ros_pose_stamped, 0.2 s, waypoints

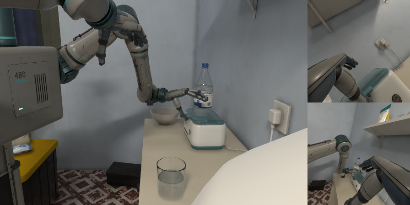R 385 32 395, -27 56 -79, 40 81 43, 93, tips 15 -10 122, 21 103 119, 4 105 123, -13 105 119, -28 101 98. L 540 420 147, 75 1 -66, -66 -1 -75, 93, tips 15 10 122, 21 -103 119, 4 -105 123, -13 -106 119, -28 -102 98. Camera 653 -533 412, -28 93 -25, 96 29 1
right_pose: {position: {x: 0.3853, y: 0.0324, z: 0.3947}, orientation: {x: -0.161, y: -0.931, z: -0.265, w: 0.191}}
right_gripper: {position: 0.0931}
right_thumb: {thumb_x: 0.0148, thumb_y: -0.0097, thumb_z: 0.1220}
right_index: {index_x: 0.0213, index_y: 0.1034, index_z: 0.1191}
right_middle: {middle_x: 0.0039, middle_y: 0.1051, middle_z: 0.1229}
right_ring: {ring_x: -0.0126, ring_y: 0.1054, ring_z: 0.1195}
right_little: {little_x: -0.0283, little_y: 0.1015, little_z: 0.0984}
left_pose: {position: {x: 0.5402, y: 0.4196, z: 0.1473}, orientation: {x: -0.649, y: 0.641, z: -0.289, w: 0.290}}
left_gripper: {position: 0.0931}
left_thumb: {thumb_x: 0.0153, thumb_y: 0.0105, thumb_z: 0.1219}
left_index: {index_x: 0.0213, index_y: -0.1034, index_z: 0.1190}
left_middle: {middle_x: 0.0040, middle_y: -0.1050, middle_z: 0.1229}
left_ring: {ring_x: -0.0126, ring_y: -0.1056, ring_z: 0.1194}
left_little: {little_x: -0.0283, little_y: -0.1016, little_z: 0.0984}

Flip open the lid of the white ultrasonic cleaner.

right_pose: {position: {x: 0.3852, y: 0.0321, z: 0.3947}, orientation: {x: -0.161, y: -0.931, z: -0.265, w: 0.191}}
left_pose: {position: {x: 0.5479, y: 0.4221, z: 0.1663}, orientation: {x: -0.649, y: 0.640, z: -0.289, w: 0.292}}
left_thumb: {thumb_x: 0.0150, thumb_y: 0.0097, thumb_z: 0.1220}
left_middle: {middle_x: 0.0040, middle_y: -0.1049, middle_z: 0.1229}
